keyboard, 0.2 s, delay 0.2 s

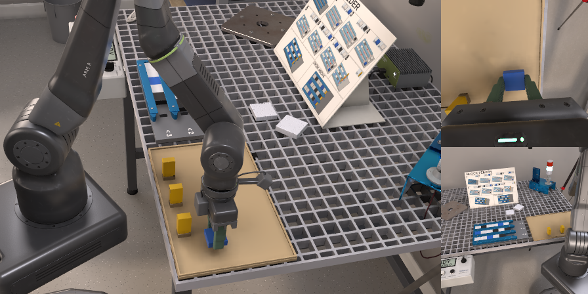R 45 864 772, 0 100 0, 24 0 -97, 39. Camera 1771, 4 63 77, 100 -6 0

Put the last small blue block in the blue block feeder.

> a13 r1 w47 x39
